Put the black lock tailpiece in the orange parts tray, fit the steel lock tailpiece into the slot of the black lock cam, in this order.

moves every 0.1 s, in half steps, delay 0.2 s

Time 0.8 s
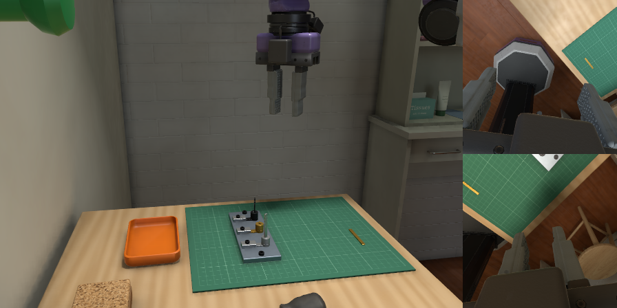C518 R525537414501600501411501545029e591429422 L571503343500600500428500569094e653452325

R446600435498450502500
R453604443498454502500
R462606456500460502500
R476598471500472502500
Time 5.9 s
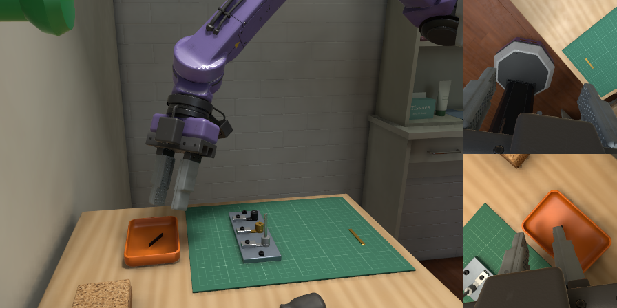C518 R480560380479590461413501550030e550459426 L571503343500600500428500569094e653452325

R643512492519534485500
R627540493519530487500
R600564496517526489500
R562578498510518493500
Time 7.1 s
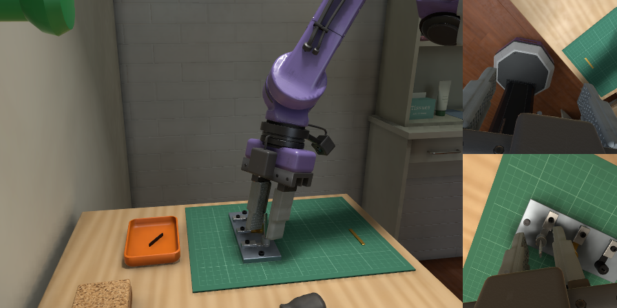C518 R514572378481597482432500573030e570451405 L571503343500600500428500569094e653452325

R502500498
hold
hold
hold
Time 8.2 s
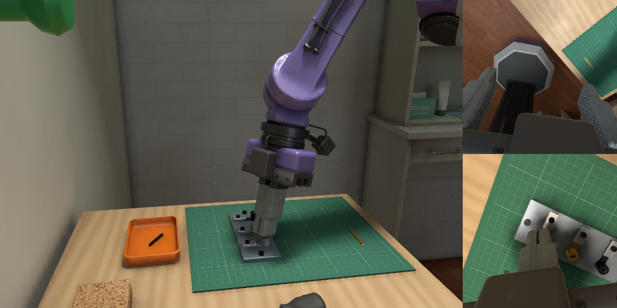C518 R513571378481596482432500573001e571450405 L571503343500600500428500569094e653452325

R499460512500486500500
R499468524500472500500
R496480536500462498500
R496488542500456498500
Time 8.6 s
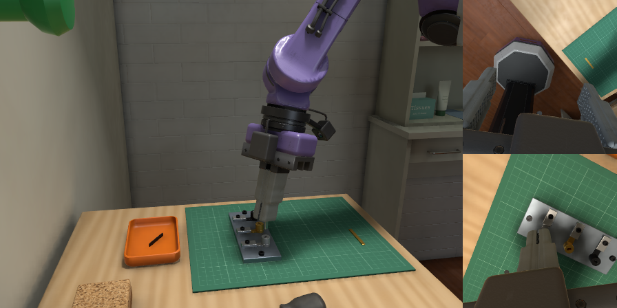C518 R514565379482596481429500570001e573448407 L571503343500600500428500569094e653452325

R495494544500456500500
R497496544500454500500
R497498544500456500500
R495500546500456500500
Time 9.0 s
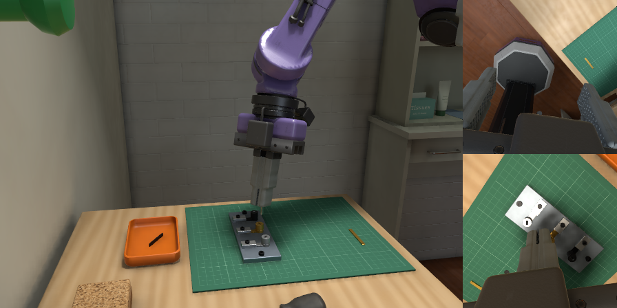C518 R513563385487597477414500551001e568444416 L571503343500600500428500569094e653452325

R495502546500456500500
R495504546500456500500
R496506542502458500500
R496510536502462500500
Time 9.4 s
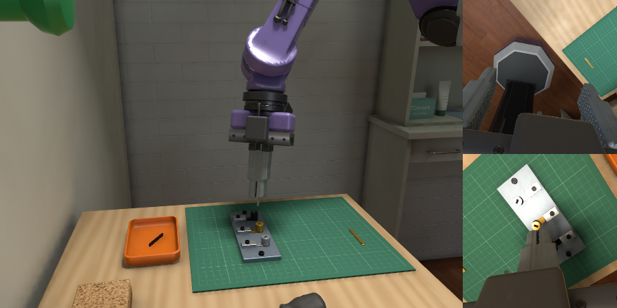C518 R512563393493596475404501528001e563443426 L571503343500600500428500569094e653452325

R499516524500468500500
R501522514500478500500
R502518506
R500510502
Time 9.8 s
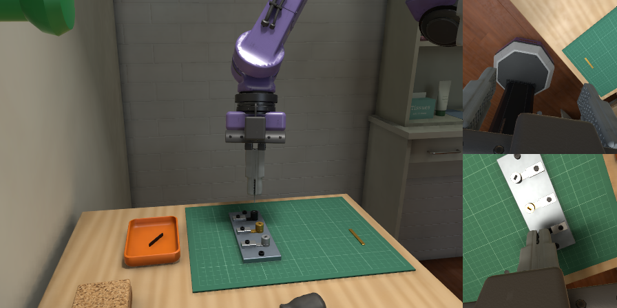C518 R511565398499597474400500507001e558444433 L571503343500600500428500569094e653452325

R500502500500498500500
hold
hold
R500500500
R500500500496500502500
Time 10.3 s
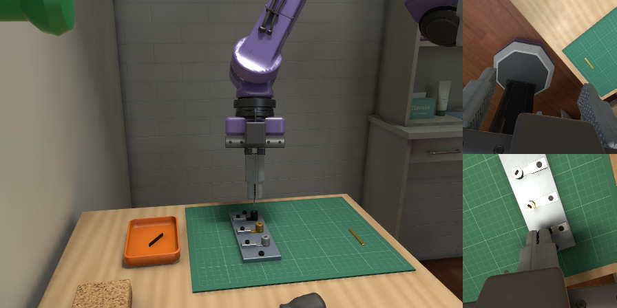C518 R512567399500597474400500503001e556446434 L571503343500600500428500569094e653452325

R500500498492500502500
R502500496488500501500
R500500496486500501500e490504531
hold
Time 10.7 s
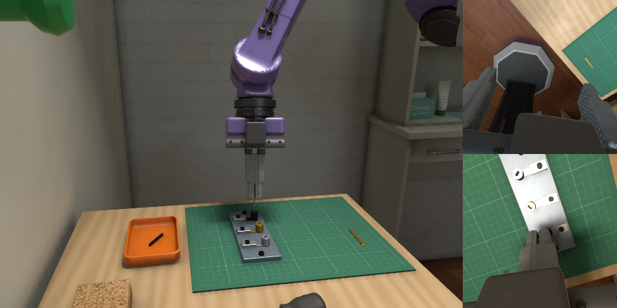C518 R512567398499596471400500503001e556446436 L571503343500600500428500569094e653452325

R500500498494500500500
hold
hold
hold
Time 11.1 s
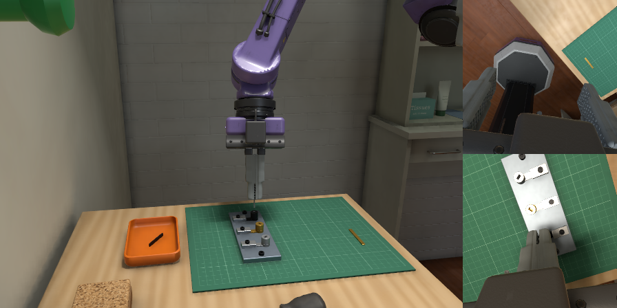C518 R512567398499594466400500503001e555447440 L571503343500600500428500569094e653452325

hold
R500502502
R500508500
R500510500
R500512500
R500512500
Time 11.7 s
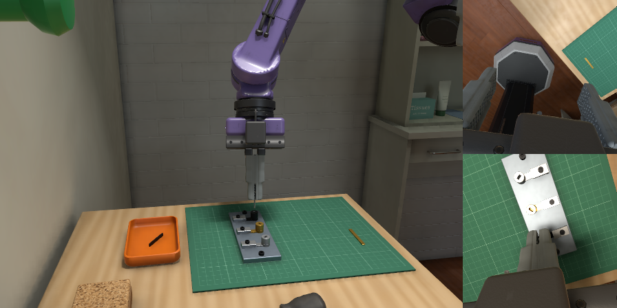C518 R512568398499594466400500503001e554447440 L571503343500600500428500569094e653452325

R500514500
R500514500
R502514500
R500512500
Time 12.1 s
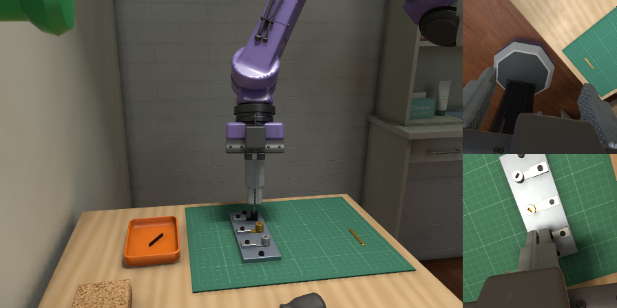C518 R512569398499594466400500503001e553448440 L571503343500600500428500569094e653452325

R500512500
hold
R500506500
hold
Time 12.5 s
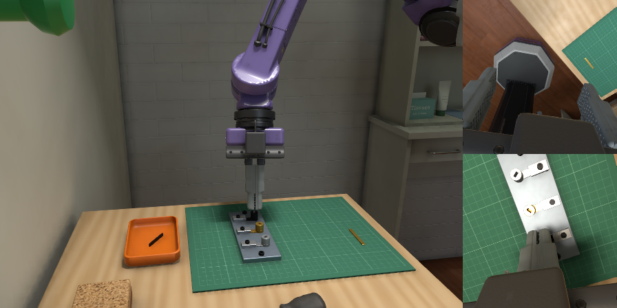C518 R512572398499594466400500503001e552450440 L571503343500600500428500569094e653452325

hold
hold
R500500500
hold
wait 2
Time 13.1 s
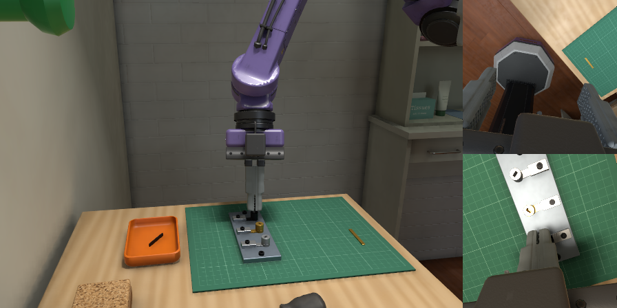C518 R512572398499594466400500503001e552450440 L571503343500600500428500569094e653452325

R500500500500500500529
hold
hold
hold
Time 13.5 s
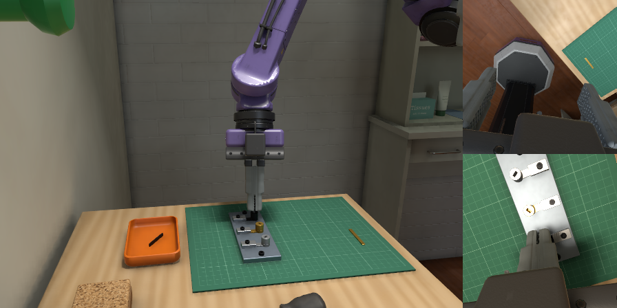C518 R511572398499594466400500503015e552450440 L571503343500600500428500569094e653452325

R500500500
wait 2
R502478506
R501456514
R503426520
R503410524
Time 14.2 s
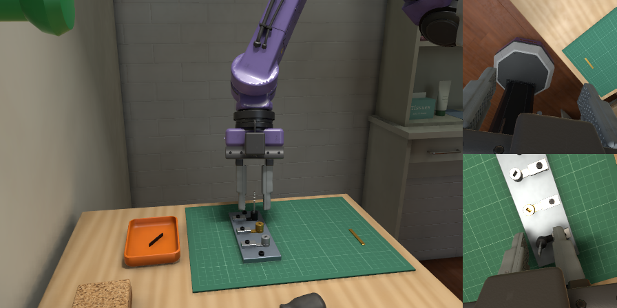C518 R511569399499594466400500503030e553448441 L571504343500600500428500569094e653452325

R503408524
R501418522500500500500
R501444516
hold
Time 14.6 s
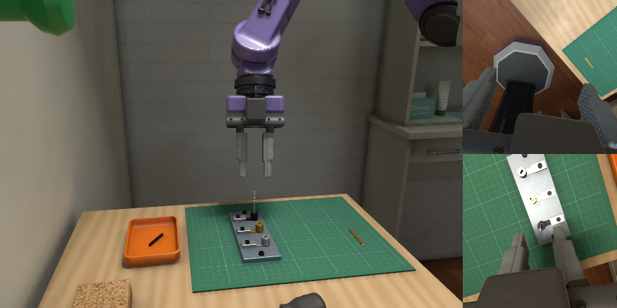C518 R512557402499594466400500503030e559441444 L571503343500600500428500569094e653452325

hold
hold
hold
hold
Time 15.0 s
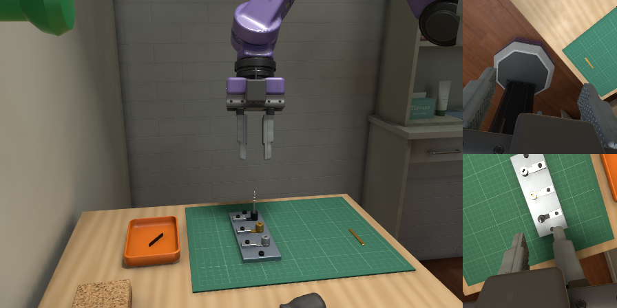C518 R512552404499594466400500503030e563437445 L571503343500600500428500569094e653452325

hold
hold
hold
hold
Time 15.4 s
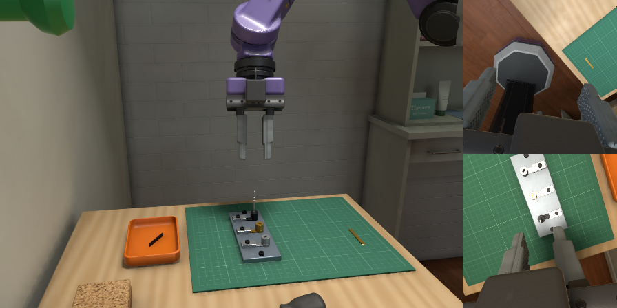C518 R512552404499594466400500503030e563437445 L571503343500600500428500569094e653452325

hold
hold
hold
hold
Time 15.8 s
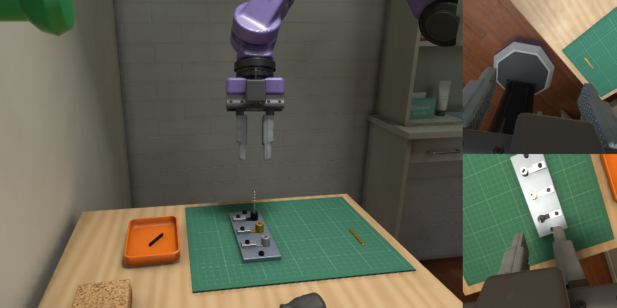C518 R512552404499594466400500503030e563437445 L571503343500600500428500569094e653452325

done
